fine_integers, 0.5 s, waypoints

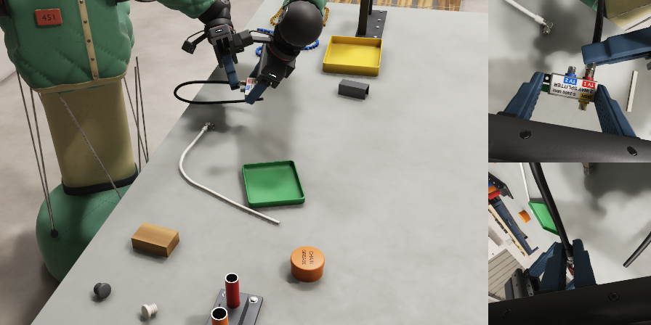R 613 346 97, 82 -1 -57, -55 26 -79, 10. L 654 378 99, -44 -34 -83, -86 43 28, 62. Camera 1733 28 700, -78 23 -58, 31 95 -3
61281,34604,9681,-13778,18189,-7342,999,65441,37822,9929,14267,-21115,500,6208

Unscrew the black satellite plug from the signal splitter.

60023,32243,9674,-13579,17755,-7812,7,65522,37762,9913,14344,-21118,543,5256
